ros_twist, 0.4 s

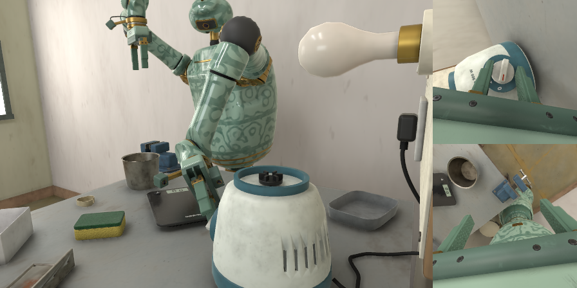R 412 14 378, 0 0 -100, 0 -100 0, 110. L 465 618 73, 26 89 -36, -45 -22 -86, 36. Camera 698 1077 313, -47 -86 -20, -88 48 -3

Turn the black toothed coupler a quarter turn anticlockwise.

right_twist: {linear: {x: 0.000, y: 0.000, z: 0.000}, angular: {x: 0.00, y: 0.00, z: 0.00}}
right_gripper: {position: 0.110}
left_twist: {linear: {x: -0.017, y: -0.039, z: 0.076}, angular: {x: -0.27, y: -0.13, z: 0.12}}
left_gripper: {position: 0.051}
